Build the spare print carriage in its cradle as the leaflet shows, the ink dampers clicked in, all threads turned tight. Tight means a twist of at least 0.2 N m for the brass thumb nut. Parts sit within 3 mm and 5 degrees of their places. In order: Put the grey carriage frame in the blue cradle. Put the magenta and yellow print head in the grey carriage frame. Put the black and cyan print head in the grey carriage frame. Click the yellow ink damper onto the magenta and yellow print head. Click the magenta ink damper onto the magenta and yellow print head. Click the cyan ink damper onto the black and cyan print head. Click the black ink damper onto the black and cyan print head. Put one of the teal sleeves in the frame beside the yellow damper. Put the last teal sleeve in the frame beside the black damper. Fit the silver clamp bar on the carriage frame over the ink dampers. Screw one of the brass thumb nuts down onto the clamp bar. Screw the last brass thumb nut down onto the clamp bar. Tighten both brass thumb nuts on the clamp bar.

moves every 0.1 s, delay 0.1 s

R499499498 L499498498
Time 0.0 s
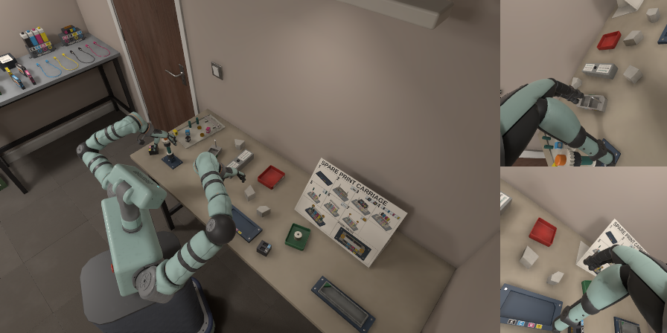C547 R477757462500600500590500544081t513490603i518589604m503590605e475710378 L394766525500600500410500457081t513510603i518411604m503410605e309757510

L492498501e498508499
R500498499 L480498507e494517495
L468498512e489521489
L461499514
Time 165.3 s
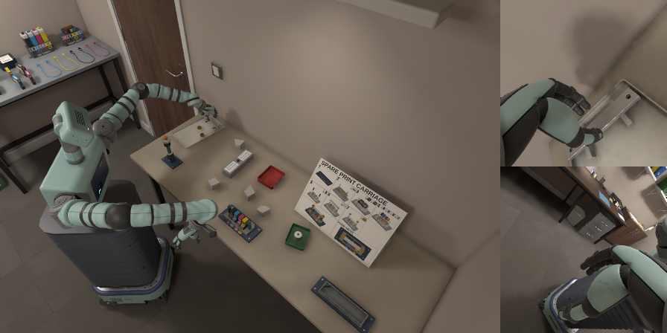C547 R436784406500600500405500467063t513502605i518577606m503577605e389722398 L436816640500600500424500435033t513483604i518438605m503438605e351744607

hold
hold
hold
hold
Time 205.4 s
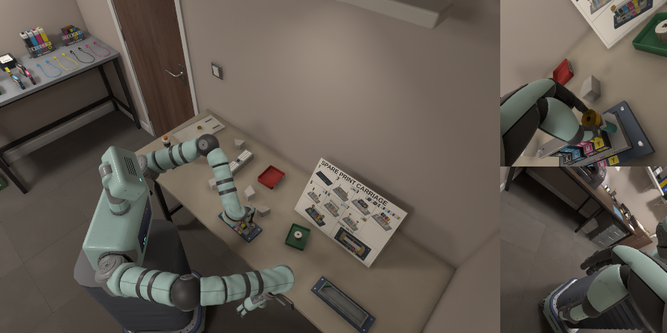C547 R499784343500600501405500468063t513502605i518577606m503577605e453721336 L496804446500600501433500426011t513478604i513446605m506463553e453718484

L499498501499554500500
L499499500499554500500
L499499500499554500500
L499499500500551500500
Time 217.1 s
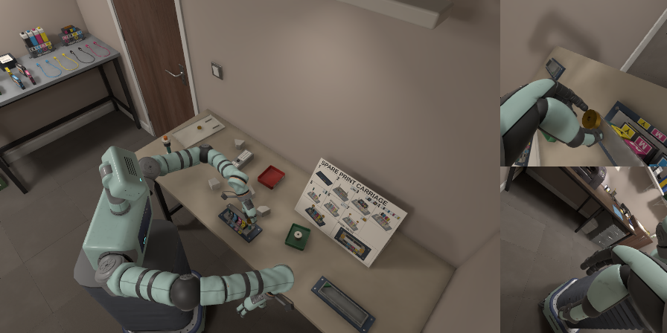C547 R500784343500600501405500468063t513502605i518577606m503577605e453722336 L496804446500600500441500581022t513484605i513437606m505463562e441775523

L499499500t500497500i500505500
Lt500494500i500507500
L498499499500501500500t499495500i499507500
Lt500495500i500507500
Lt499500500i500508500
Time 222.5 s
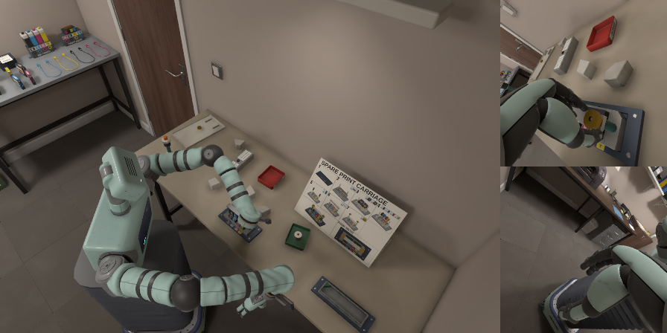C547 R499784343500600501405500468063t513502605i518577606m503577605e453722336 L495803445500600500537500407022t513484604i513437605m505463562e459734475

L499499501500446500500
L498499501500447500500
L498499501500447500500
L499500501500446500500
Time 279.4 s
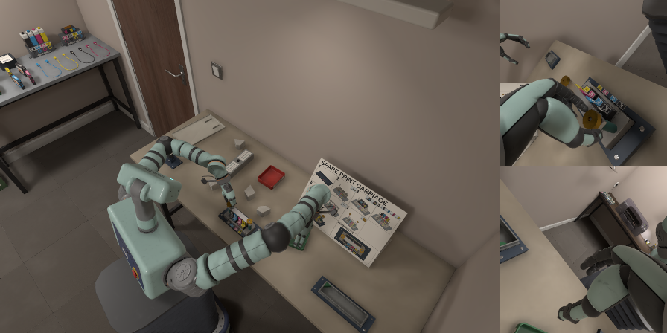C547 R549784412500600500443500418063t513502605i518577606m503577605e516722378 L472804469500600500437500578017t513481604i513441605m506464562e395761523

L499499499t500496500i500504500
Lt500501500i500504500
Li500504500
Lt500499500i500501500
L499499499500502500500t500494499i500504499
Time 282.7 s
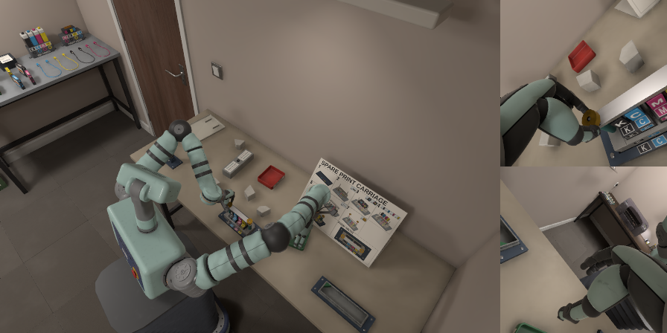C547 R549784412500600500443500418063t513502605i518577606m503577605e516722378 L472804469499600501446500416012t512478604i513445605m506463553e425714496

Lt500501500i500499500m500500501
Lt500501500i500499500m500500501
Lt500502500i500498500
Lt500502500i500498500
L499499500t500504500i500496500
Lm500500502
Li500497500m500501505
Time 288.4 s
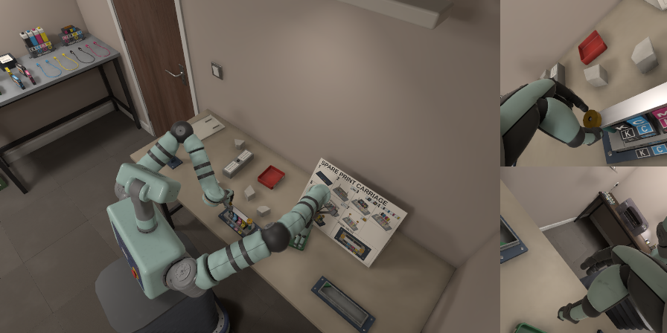C547 R549784412500600500443500418063t513502605i518577606m503577605e516721378 L471804469500600501461500408020t514483604i513439605m505463558e427715494

L499497500m500501504
L499492500499499499500m500500503
L498484500499497499500i500499500
L498483500500489500500m500500501
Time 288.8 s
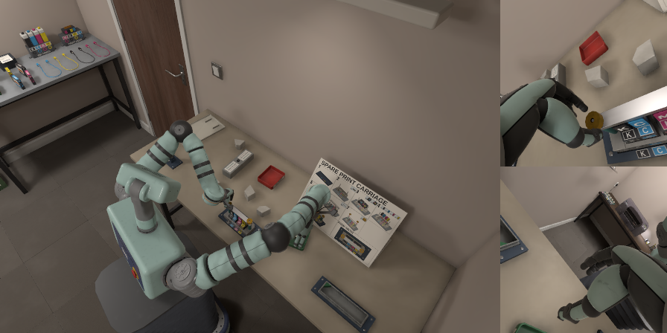C547 R549784412500600500443500418063t513502605i518577606m503577605e516721378 L472800469500600500463500407021t513484604i512438605m505463561e425712494

L499489500500477501500
L500494499500470500500
L499496499501467500500
L499496500501466500500
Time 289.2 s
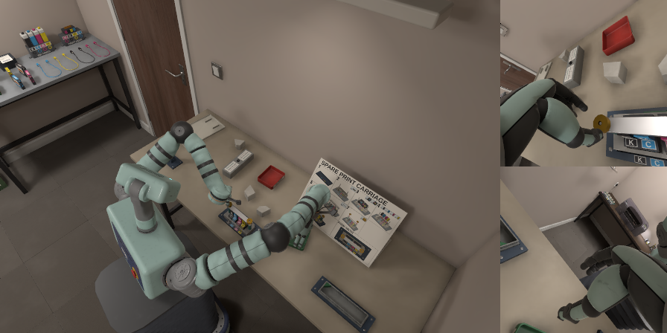C547 R549784412500600500443500418063t513502605i518577606m503577605e516721378 L471797469500600500504500400021t513484604i513437605m505464562e429713490

L499496500500466500500
L498496500500466500500e508513500
L498496500500466500500
L499496501500466500500
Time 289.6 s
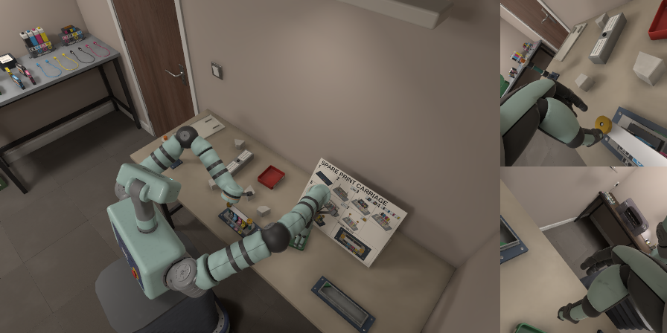C547 R549784412500600500443500418063t513502605i518577606m503577605e516722378 L471796469500600500555500416021t513484604i513437605m505464562e433718488

L499496500500466500500
L498496500500467500500
L498496500500467500500
L498496500500466500500
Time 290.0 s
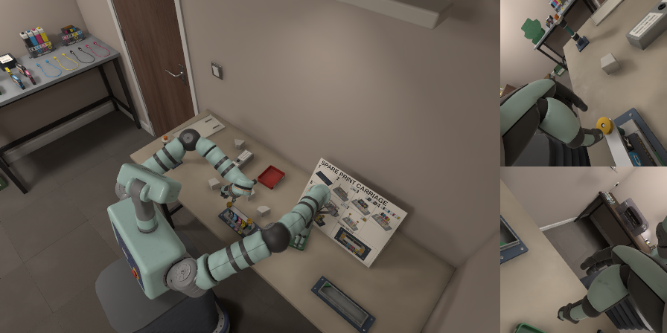C547 R549784412500600501443500418063t513502605i518577606m503577605e516721378 L471794469500600500589500455021t513484604i513437605m505464562e435722490

L499497500500466500500
L499497501500466500500
L499496500500466500500
L498497500500466500500
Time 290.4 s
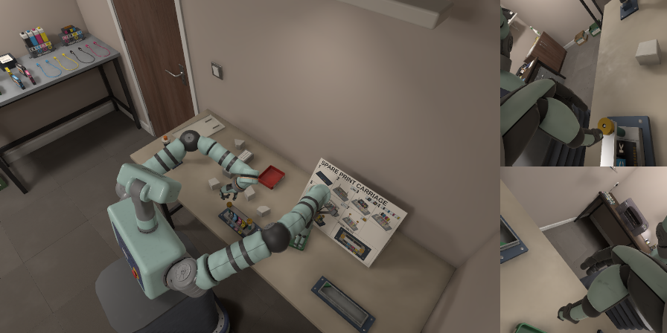C547 R549784412500600500443500418063t513502605i518577606m503577605e516721378 L472793469499600500600501507021t513484604i513437605m505464562e433729496

L498500500500466499500
L498501500500466499500
L499501500500466500500
L499502500500466500500
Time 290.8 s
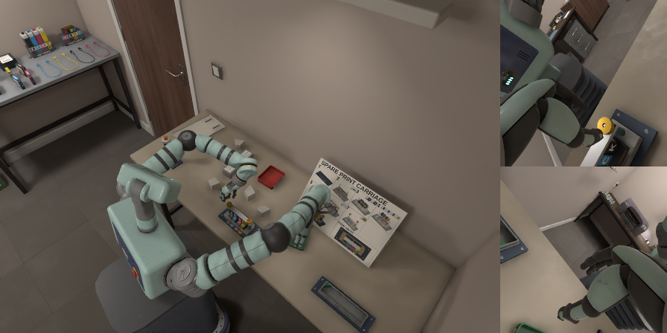C547 R549784412500600500443500418063t513502605i518577606m503577605e516721378 L472794469500600500583500556021t513484604i513437605m505464562e427737505

L498502500500466500500
L498502499499466500500
L498502499499466500500
L498501500500466500500e477519516
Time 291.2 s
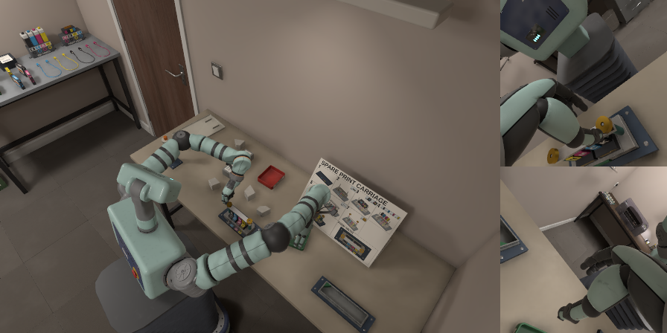C547 R549784412500600500443500418063t513502605i518577606m503577605e516721378 L472795469500600500544500590021t513484604i513437605m505464562e417745514

L499501500500466500500
L499502500500466500500
L499502499500466500500
L499502499499465500500
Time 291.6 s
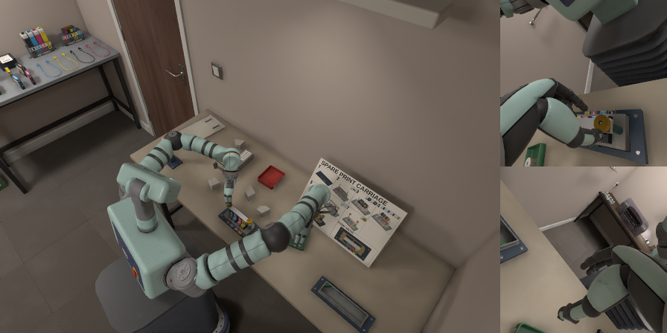C547 R549784412500600500443500418063t513502605i518577606m503577605e516721378 L472797469500600501493499600021t513484604i513437605m505464562e406750520

L498501500499465500500
L498501500500467500500
L499501499500469500500
L499502499499473500500
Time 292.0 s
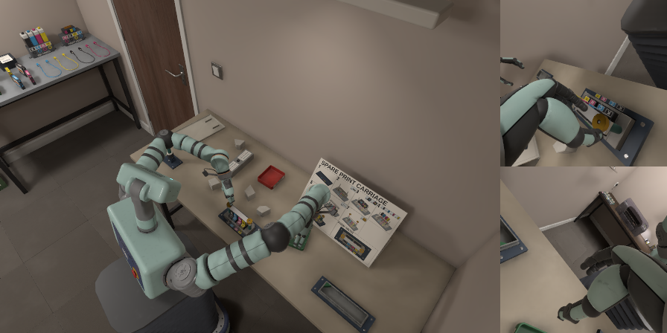C547 R549784412500600500443500418063t513502605i518577606m503577605e516721378 L472798469500600500445500583021t513484604i513437605m505464562e396751523

L499501499499479500500
L499501499500487500500
hold
L500499499500499500500
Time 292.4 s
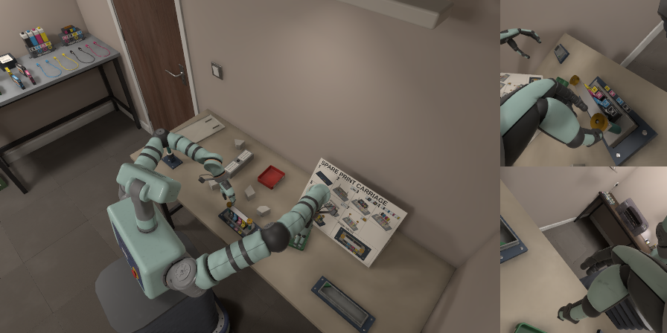C547 R549784412500600500443500418063t513502605i518577606m503577605e516722378 L472799469500600500428500570021t513484604i513437605m505464562e393750523

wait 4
L499499499
hold
hold
L499499499
Rt500499500i499502500m500495499
Rt500495500i497506500m500478492
Rt500491499i496509499m501466477
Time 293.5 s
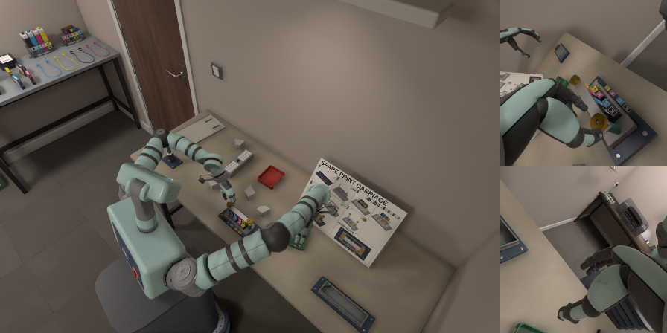C547 R549784412500600500443500418062t512501605i517579606m503574604e516722378 L472799469500600500428500570021t513484604i513437605m505464562e394750523

Rt500490498i496509498m502468464
Rt500492499m502482470
Rm501494484
Rm500498494
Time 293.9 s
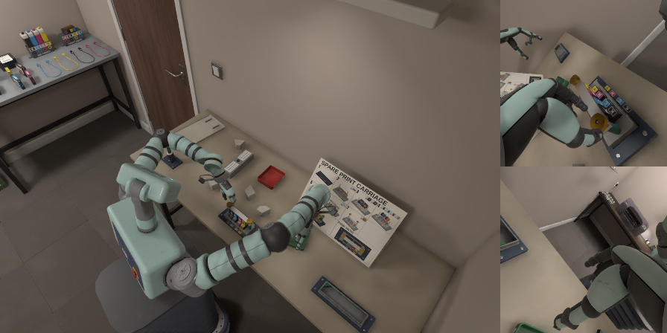C547 R549784412500600500443500418060t512490603i513588604m505538569e516722378 L472799469500600500428500570021t513484604i513437605m505464562e394750523

Rm500499495
hold
hold
hold
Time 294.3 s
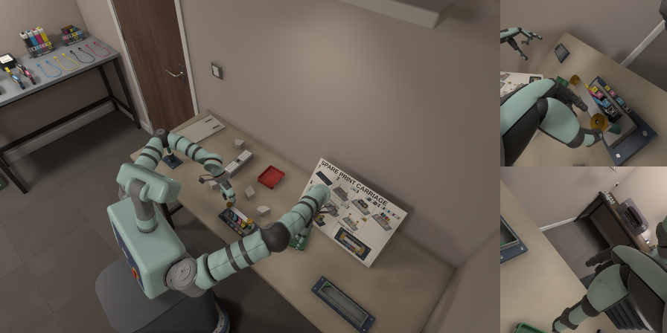C547 R549784412500600500443500418061t512489603i513589604m505536563e516722378 L472799469500600500428500570021t513484604i513437605m505464562e394750523

R489501505t500511502i500489502
R478503512500499500500t500516502i500484502
R469505517500498500500t500515501i500484501
R462507522500498500500t500511500i500489500
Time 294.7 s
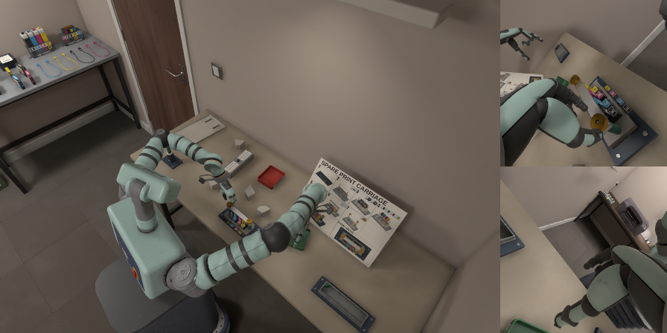C547 R543785416500600500444500417043t513501605i513576606m505536562e516721378 L472799469500600500428500570021t513484604i513437605m505464562e394750523

R458508525500498500500t500509500i500489500
R455508526500498500500i500495500
R455509526500498500500i500495500
R455509527501498501500t500503500
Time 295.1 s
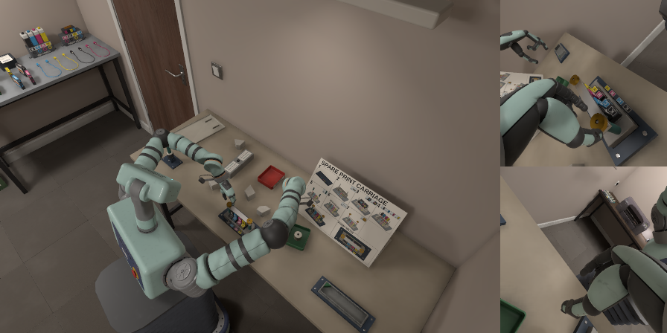C547 R525789427501600500447500415027t513511605i513565606m505536562e515723384 L472799469500600500428500570021t513484604i513437605m505464562e394750523

R455509527501498501500
R456509526500498501500t500504500
R458510524500498501500t500503499i500496499
R463510522501498500500t501510498i501489498m500500498
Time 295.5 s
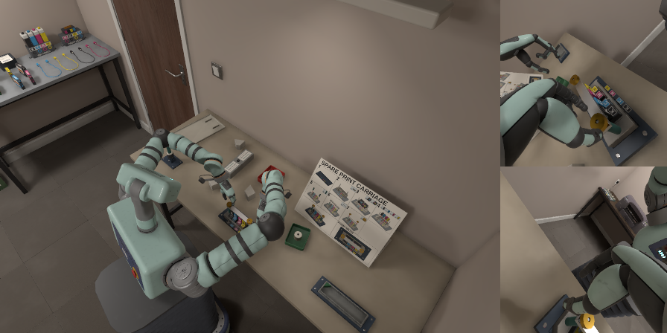C547 R505794439500600499450500413023t513514605i513563606m505536562e512728394 L472799469500600500428500570021t513484604i513437605m505464562e394750523

R472511515t500501500i499500500m500501500
R483511508501499501500
R492506503i499506501m500500501
Ri500502500
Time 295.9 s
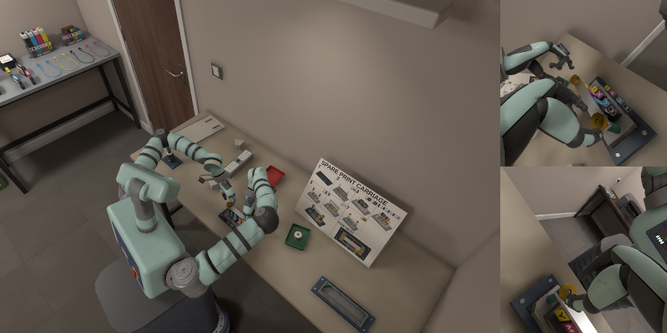C547 R495799446500600500452500412020t513517605i512561605m505537562e509732400 L472799469500600500428500570021t513484604i513437605m505464562e394750523

R500499499500500500500
hold
hold
R500504498 L500504498
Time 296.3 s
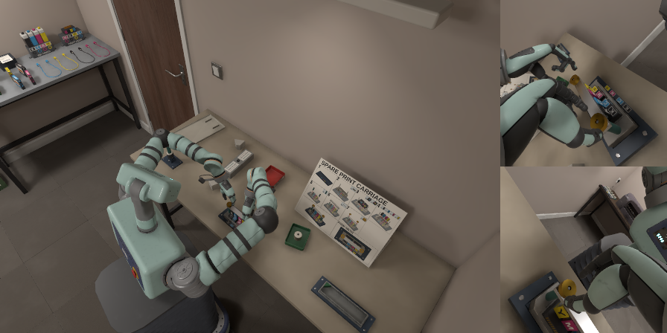C547 R495799446500600500452500412021t513516605i513562605m505537562e509732400 L472799469500600500428500570021t513484604i513437605m505464562e394750523

R500509498 L500509498500499500500
R500510498 L500510498
R500508498 L500508498501499500500
L500504498
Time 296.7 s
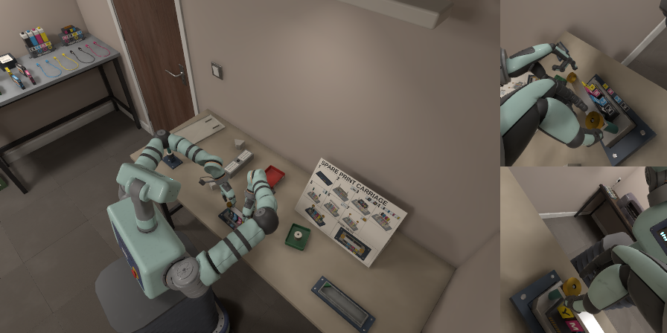C547 R495803446500600500452500412021t513516605i513562605m505537562e510735400 L472803469500600500428500569021t513484604i513437605m505464562e394753523

hold
hold
R500499499
hold
hold
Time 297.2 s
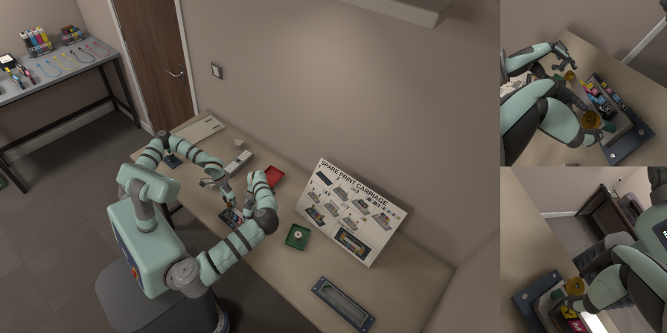C547 R495804446500600500452500412021t513516605i513562605m505537562e510735400 L472804469500600500427500569021t513484604i513437605m505464562e394753523

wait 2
Rt500507500i500495500 Lt500495500i500505500
R499499498 L500498499
Ri500495500 Li500505500
Rt500501500i500495500 Lt500501500i500505500
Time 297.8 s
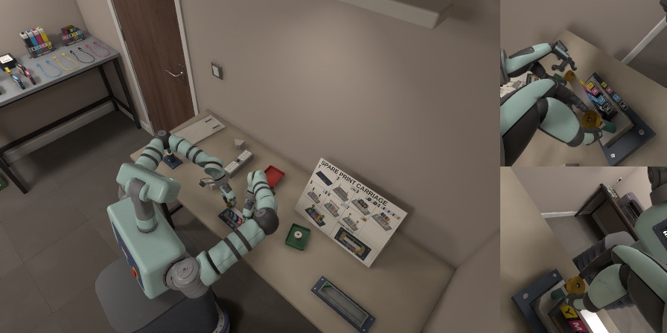C547 R495804446500600500452500412014t513520605i513558605m505536562e510735400 L472804469500600500427500569016t513480604i513441605m505464562e394753523

Ri500495500 Li500505500
Rt500502499i500499500 Lt499500500i500501500
Rt501512497i501492497m500500499 Lt500490498i501508498m500500499
Rt502521494i503483494m500500497 Lt501481495i502517494m500500497
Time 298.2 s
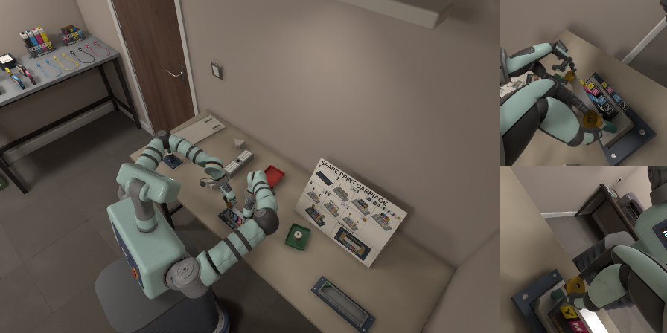C547 R495804446500600500452500412012t513521605i513556605m505536562e510735400 L472804469500600500427500569014t513480604i513444605m505464562e394753523

Rt503526491i504478491 Lt503476492i504523491
R499498499500501499500m500500497 L500499499500501501500m500500497
R499498498500505499500i502478491m500500497 L500499498500506500500t503477492i503523491m500500497
R500498498500509500500 L499498498500511500500
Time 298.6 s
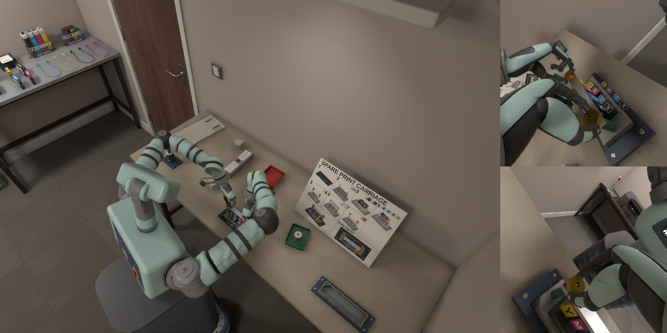C547 R495804446501600500449500414010t513523604i515555605m505537558e510735400 L472804469500600500430500572010t514477604i519446605m505464558e395753523

R500498498500511500500m500500497 L499498498500513500500m500500497
R499498499501511500500 L500499498500513500500
R498498499501511500500 L499498498500513500500t504477492m500500498
R499498499500511500500t506524491m500500498 L499498498500513500500
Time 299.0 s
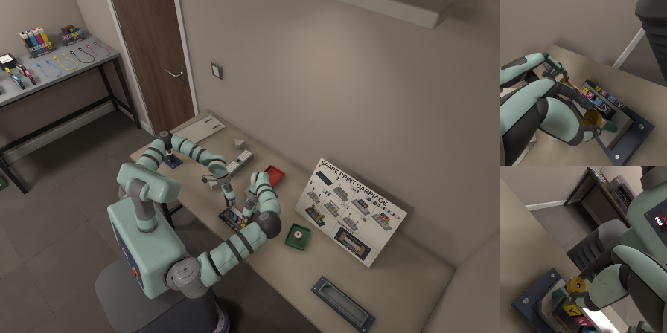C547 R495804446501600500436501424010t511523604i513555605m505537555e513737397 L472804469500600500445500584010t513478604i521447605m505464555e397754523

R499498499500511501500 L499499498500513500500m500499498
R499498499500511500500 L499499499500513500500
R499498499500511500500m500501499 L499499499500513500500t503476491i496521490
R499498499500511500500 L499499498500513500500
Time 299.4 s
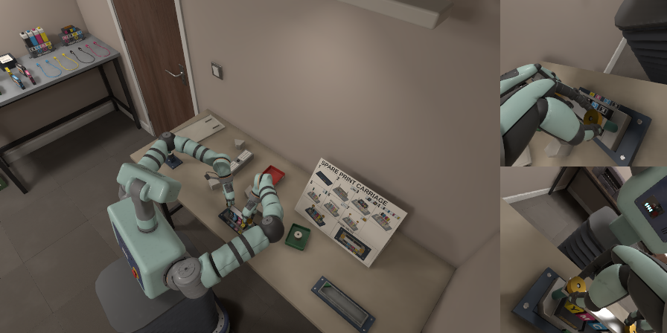C547 R495804446501600500424500435010t510523604i514555605m505537554e515739394 L472804469500600500463500593011t516478604i519447605m505463553e400755522

R499498499500512500500 L499499499500513500500
R499498499500512500500 L499499499500513500500t503476491i501520491
R499498499500511500500t508525491m500500499 L500498499501513500500
R499498499501510500500 L499498499501512500500
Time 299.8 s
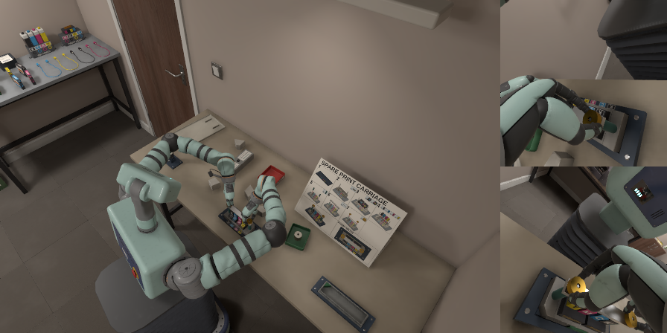C547 R495804446501600499414500449010t510523604i514555605m505538553e517741391 L472804469500600500483500598011t519478604i518446605m505463553e404754520

R499498499501507500500 L498499499500507500500
Lt499477492i498522490
hold
hold
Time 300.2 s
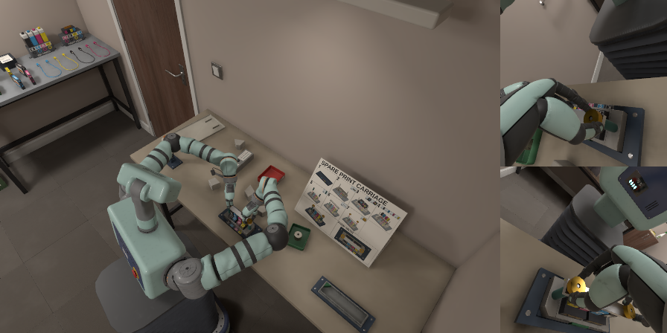C547 R495804446501600500411501454011t510523604i514555605m505538552e518742389 L472804468500600500489500599011t518478604i514446605m505463553e405754520

Rt510525491i503479492 Li503520492
hold
R499498499500503500500t510532486i504472487 L500498499500503500500t501470487i504528486
R499498498500507500500t509533484i503469484 L499499499500507500500t500469486i501531484
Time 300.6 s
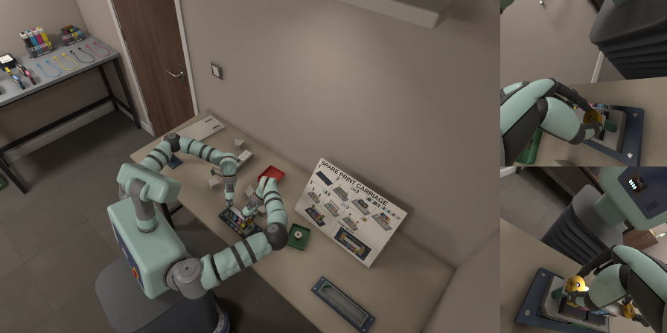C547 R495804446501600500410501456010t512524604i516555605m505538552e518742389 L472804469500600500490500600010t518477604i517446605m505463553e406754520

R499498498500510500500 L498499498500510500500t500469486
R499498498500511500500i505470486 L499498498500511500500i505530485
R499498499500511500500 L499498499501510500500
R499498499500511500500 L499498499501510500500
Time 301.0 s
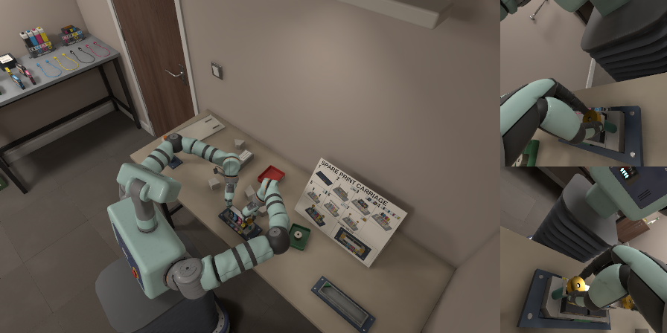C547 R495804446501600500405501470010t512524604i514555605m505538552e519743386 L472804469500600500506500600010t519476604i513446605m505463553e409753518

R499498498500509500500 L499498499500508500500
Rt511533484i505469484 L499498499500504500500t497470486
hold
Lt495470486i506530484
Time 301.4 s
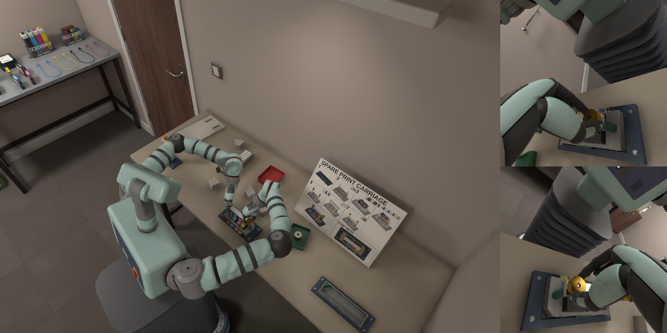C547 R495804446501600500403500477010t510524604i514555605m505538552e520744384 L472804468500600500513500599009t521476604i513446605m505463553e411753517

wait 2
Lt494470487
R498498500 L498498499
Rt513533483i505470485
hold
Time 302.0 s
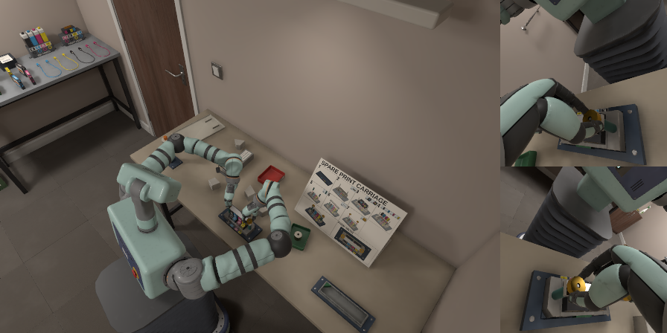C547 R495804446501600500403500476010t511523604i514555605m505538552e520744384 L472804468500600500513500599009t519476604i513446605m505463553e411753518

R498498499 Lt494470486i506531484
hold
R499498499500502500500 L499498499500501500500
R498498499500505500500 L499498499500504500500t493470486i506531483
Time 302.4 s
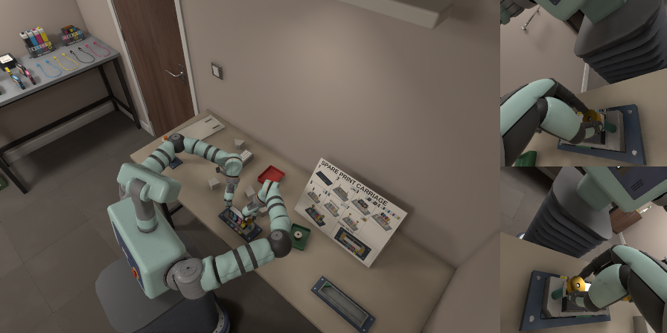C547 R495804446500600500403500477010t512523604i514555605m505538552e520744384 L472804468500600500513500599009t519476604i513446605m505463553e411753517

R498498498500509500500 L499498499500508500500
R498498498500511500500 L499498499500509500500
R498498499500511500500 L499498499500509500500
R499498499500511500500 L499498499500510500500
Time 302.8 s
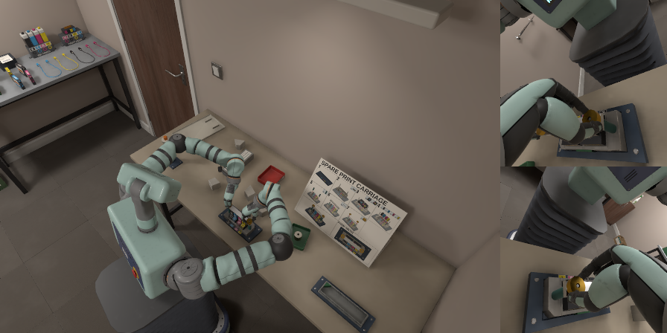C547 R495804446501600499400501490010t512523604i514554605m505538552e521745381 L472804469499600500525500597010t518476604i513446605m505463553e413752516

R498498498500511500500 L499498499500509500500t493470486
R498498499501507500500 L499498499500505500500
Rt513535483i505471486
Lt492470486
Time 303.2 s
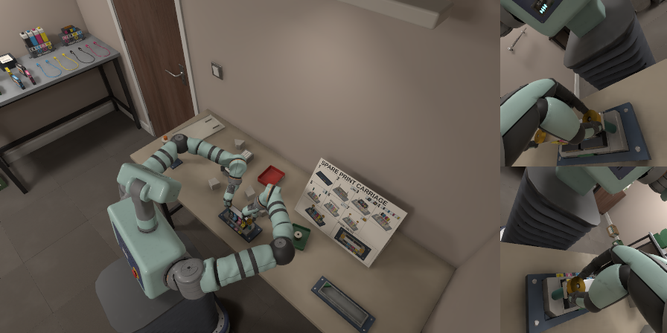C547 R495804446501600500400501500011t511523604i514554605m505538552e522745378 L472804468499600500532501595010t518476604i513446605m505463553e415751515

hold
R499498498500502500500 L499498499501502499500
R499498496499505500500 L500499499501506499500
R499498496500508500500 L500498499500511500500t494472487i506533483
